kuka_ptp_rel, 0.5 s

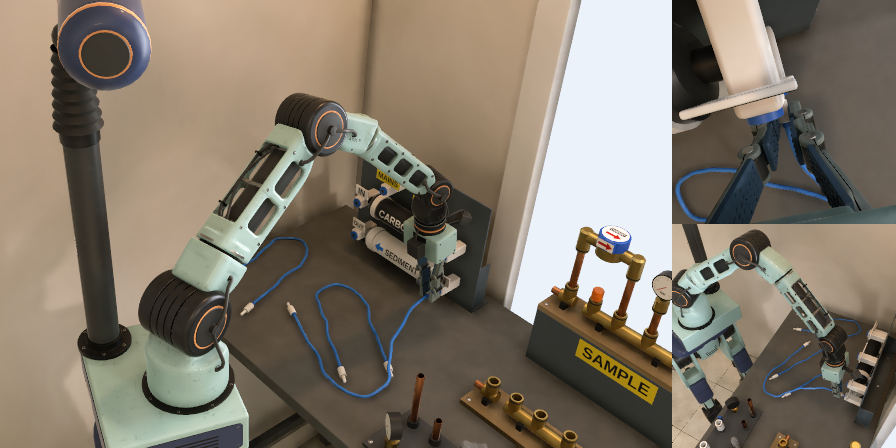R joints -31 48 -15 85 18 39 -11, 604 215 78, 16 5 -99, 33 -94 0, 12. Torso joints 419. Base. Camera -206 -1016 1226, 35 75 -56, 92 -39 6

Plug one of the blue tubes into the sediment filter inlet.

PTP_REL {A1 -0.08, A2 0.53, A3 -0.12, A4 -1.07, A5 -0.16, A6 0.19, A7 0.26}
GRIP(0.0)
